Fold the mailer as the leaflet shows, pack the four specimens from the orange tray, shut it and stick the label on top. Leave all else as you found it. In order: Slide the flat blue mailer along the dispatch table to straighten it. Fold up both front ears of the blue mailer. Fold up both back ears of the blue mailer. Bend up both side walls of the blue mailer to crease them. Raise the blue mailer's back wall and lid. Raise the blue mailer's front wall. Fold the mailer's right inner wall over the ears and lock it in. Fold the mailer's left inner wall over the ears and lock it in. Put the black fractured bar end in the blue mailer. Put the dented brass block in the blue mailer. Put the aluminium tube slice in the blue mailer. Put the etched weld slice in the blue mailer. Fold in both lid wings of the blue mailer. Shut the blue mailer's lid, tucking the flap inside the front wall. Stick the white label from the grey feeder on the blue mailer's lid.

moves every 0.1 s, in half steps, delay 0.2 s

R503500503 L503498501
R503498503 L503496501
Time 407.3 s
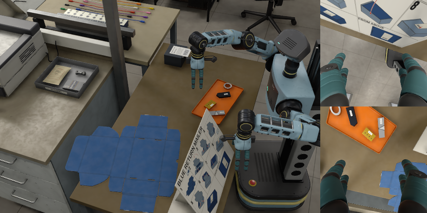C547 R531818597500600500498500400112t519434631i519566631m481566631r481434631e590793636 L571833489500600500502500600112t519566631i519434631m481434631r481566631e646794485

R503494503e499496498 L503492501e497494499
R503486503e499488498 L501484504e497486499
R503478503e499478498 L501476504e497476499
R503468503e499472498 L503468503e498468501
R503460501e499464498 L503460501e500462500
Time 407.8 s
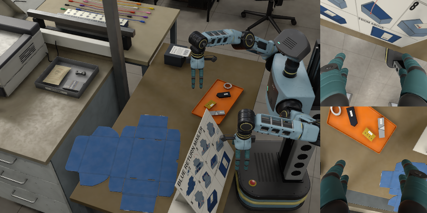C547 R531817597500600500498500400112t519434631i519566631m481566631r481434631e590791636 L571832489500600500502500600112t519566631i519434631m481434631r481566631e646792485

R503454501e499456498 L503452501e499454498
R503446503e499452496 L501446502e497448499
R503440503e497456488 L501438502e496444501
R503434503e496462480 L503434501e497442503
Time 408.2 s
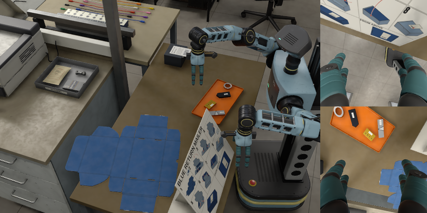C547 R531810597500600500498500400112t519434631i519566631m481566631r481434631e590784636 L571825489500600500502500600112t519566631i519434631m481434631r481566631e646785485

R503438503e496460484 L503436503e498444501
R503440503e497458488 L503440503e498444501
R503444503e498452494 L501444504e497446499
R503446503e499446498 L501446502e497446499
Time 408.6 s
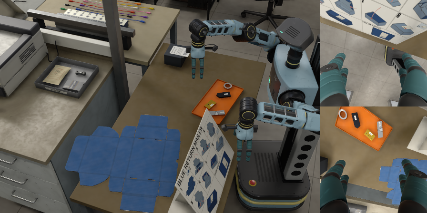C547 R531798597500600500498500400112t519434631i519566631m481566631r481434631e590777634 L571813489500600500502500600112t519566631i519434631m481434631r481566631e646775485

R503444503e500450494 L503442501e497444499
R503446503e499446498 L503444501e498446501
R503446503e499448498 L503444501e498446501
R503444503e499450496 L503444503e498446501
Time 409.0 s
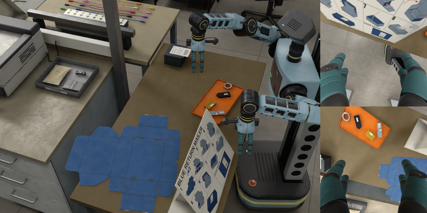C547 R531790597500600500498500400112t519434631i519566631m481566631r481434631e590768633 L571805489500600500502500600112t519566631i519434631m481434631r481566631e646765485

R503446503e500448500 L503444503e497446499
R503444503e499450496 L503442503e498446501
R503446503e501444502 L501444502e497446499
R503444503e499446498 L501444502e497444499
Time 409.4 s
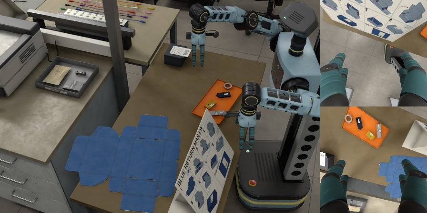C547 R531779597500600500498500400112t519434631i519566631m481566631r481434631e590758633 L571794489500600500502500600112t519566631i519434631m481434631r481566631e646756485

R503442503e499446496 L501442502e498444501
R503444503e500444500 L503442503e498444501
R505442502e499446498 L503440503e498444501
R506444504e501444502 L503444503e498444501
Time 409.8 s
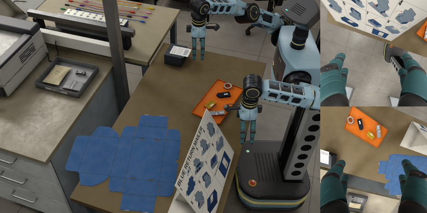C547 R531771597500600500498500400112t519434631i519566631m481566631r481434631e590749633 L571786489500600500502500600112t519566631i519434631m481434631r481566631e646747485

R506444504e499450496 L503442503e498446501
R504446505e499452496 L503444501e498446501
R503448503e499450498 L503446501e497448499
R503446503e499448498 L503446501e497446499
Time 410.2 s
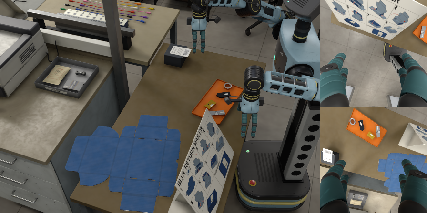C547 R531761597500600500498500400112t519434631i519566631m481566631r481434631e590739633 L571776489500600500502500600112t519566631i519434631m481434631r481566631e646737485

R503444503e499448496 L503444503e497446499
R503442503e499448496 L503442503e498444501
R505444502e500444500 L503442503e498444501
R506446504e500444500 L501442504e498444501
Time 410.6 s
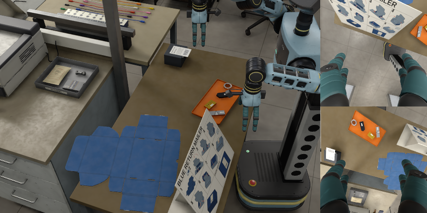C547 R531752597500600500498500400112t519434631i519566631m481566631r481434631e590730633 L571767489500600500502500600112t519566631i519434631m481434631r481566631e646728485

R504446505e499448498 L501444504e498446501
R504448505e500448500 L503446503e497446499
R503446503e499450498 L503444501e497446499
R505446502e500446500 L503444501e497446499
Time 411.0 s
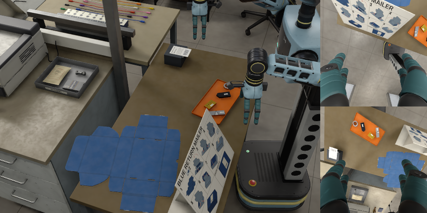C547 R531743597500600500498500400112t519434631i519566631m481566631r481434631e590720633 L571758489500600500502500600112t519566631i519434631m481434631r481566631e646718485

R505444502e499450496 L503442503e497444499
R506444504e499448496 L503442503e498444501
R504446505e499448498 L503444503e498446501
R504446505e499448498 L503444503e497446499
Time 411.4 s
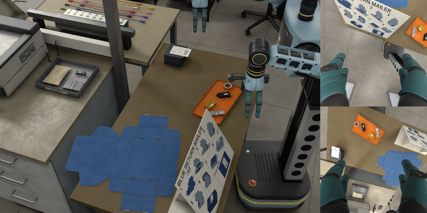C547 R531734597500600500498500400112t519434631i519566631m481566631r481434631e590711633 L571748489500600500502500600112t519566631i519434631m481434631r481566631e646709485

R504448505e499444503 L503446503e497446499
R504452505e501440508 L503450503e499448498
R506458504e502434516 L503458503e499450496
R506466504e501448513 L503466503e499460496
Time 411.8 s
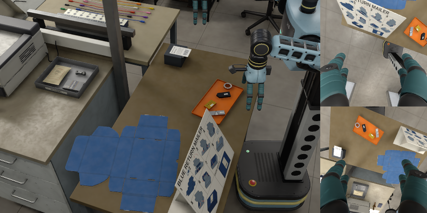C547 R531725597500600500498500400112t519434631i519566631m481566631r481434631e590701634 L571739489500600500502500600112t519566631i519434631m481434631r481566631e646700485

R506474504e500466506 L503474503e497472499
R503484503e499486498 L503482501e497484499
R503490503e499496496
Re499502496
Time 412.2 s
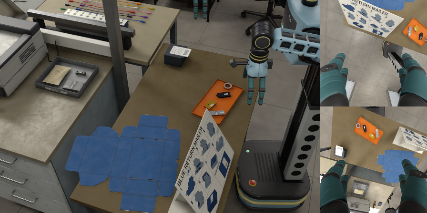C547 R531719597500600500498500400112t519434631i519566631m481566631r481434631e590693636 L571734489500600500502500600112t519566631i519434631m481434631r481566631e646694484

hold
hold
L504496505
R505500502498498501500
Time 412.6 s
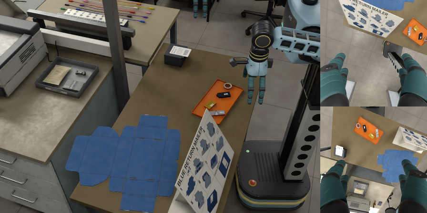C547 R531719597500600500498500400112t519434631i519566631m481566631r481434631e590693636 L571733489500600500502500600112t519566631i519434631m481434631r481566631e646694484

R502508495493494498500
R500518485483484496500
R497528471471474492500
R497534454458462491500
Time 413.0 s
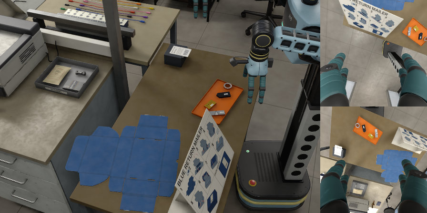C547 R531720595502600495503495400112t519434631i519566631m481566631r481434631e590693637 L571733489500600500502500600112t519566631i519434631m481434631r481566631e646694484

R499534438441452493500
R504524423426446497500
R511502412409444504500e459536576
R517468407394446509500
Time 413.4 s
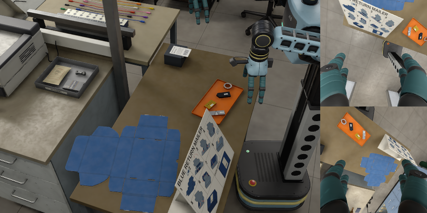C547 R530726585510595469525467409112t519434631i519566631m481566631r481434631e586696644 L571733489500600500502500600112t519566631i519434631m481434631r481566631e646694484

R516422416377450521500
R510378438362462537500
R495362472358480549500
R478392504368502558500e479596622
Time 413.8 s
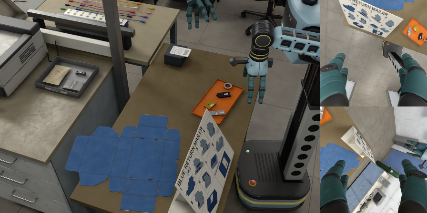C547 R532716568519558421553426458112t519434631i519566631m481566631r481434631e579704659 L571733489500600500502500600112t519566631i519434631m481434631r481566631e646694484

R459468522396524558500e489602610
R449566524430544551500e499602595
R450662515467556541500e505602578
R464738508501564530500e510592563 Le498498501
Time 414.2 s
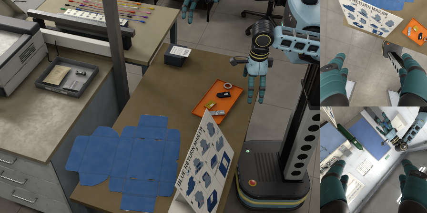C547 R525709569498499400579439499112t519434631i519566631m481566631r481434631e577720678 L571733490500600500502500600112t519566631i519434631m481434631r481566631e646694484

R486774503531568518500e511578543 Le499496503
R508768503554566507500e505560519 Le499498503
R519728505567560495500e499544498
R520672513571554485500e490526476
